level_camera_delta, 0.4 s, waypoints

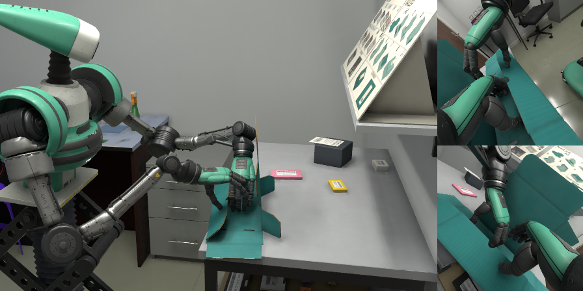R 32 572 1289, 43 90 12, 86 -45 24, 62, tips 15 9 125, 21 85 125, 4 86 125, -12 86 122, -28 88 109. L 49 619 1370, -1 100 -1, 11 1 99, 62, tips 15 -8 124, 21 -86 125, 4 -85 125, -12 -86 121, -28 -88 109. Base. Camera 636, 0 30 95, 100 1 0

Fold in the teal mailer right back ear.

R462468490500500500489t500502500i500493500m500492500r500492500l500492500 L499508501503500501501t501500500i500500500m500497502r500500500l500500500 B500500500
